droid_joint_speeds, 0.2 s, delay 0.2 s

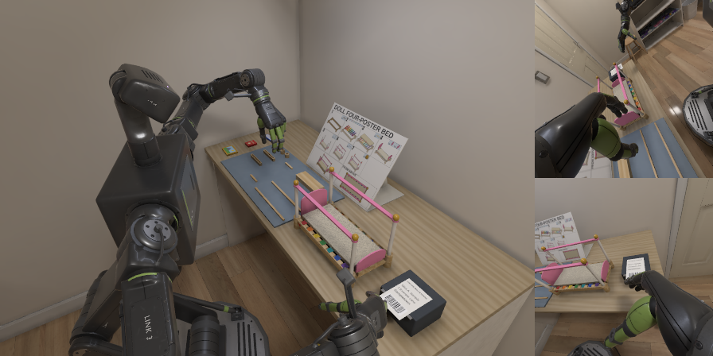R joints 53 78 -55 99 -57 55 -165, 448 -286 180, -25 71 -66, 97 18 -18, 96, tips 15 -12 123, 21 106 124, 4 106 125, -13 107 122, -28 104 102. L joints 113 84 -86 123 120 -75 -20, 340 264 293, 0 -1 -100, -46 89 -1, 59, tips 15 -10 125, 24 -84 126, 6 -84 125, -9 -40 66, -22 -39 59. Torso joints 349. Base. Camera 271 -718 839, 4 82 -57, 99 -10 -7

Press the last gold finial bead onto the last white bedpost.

done
